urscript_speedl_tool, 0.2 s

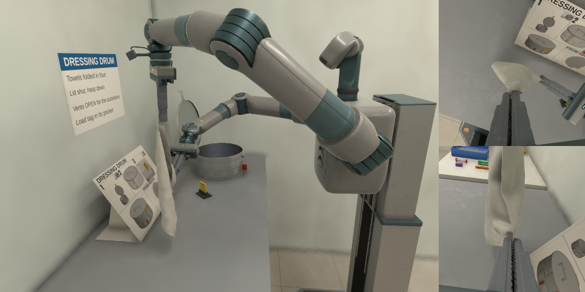R -211 444 1007, -26 49 -83, -96 -3 28, 3. L -192 176 878, -7 100 5, -40 -8 91, 2. Base. Camera 667, -1 31 95, 100 4 0

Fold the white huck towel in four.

speedl(in_tool([0.040, -0.038, 0.108, -0.05, 0.38, 0.06]), a=5) # right
rq_move(244) # right
speedl(in_tool([-0.028, 0.007, -0.037, 0.13, -0.01, -0.97]), a=5) # left
rq_move(255) # left
set_base([0.000, 0.000, 0.00])
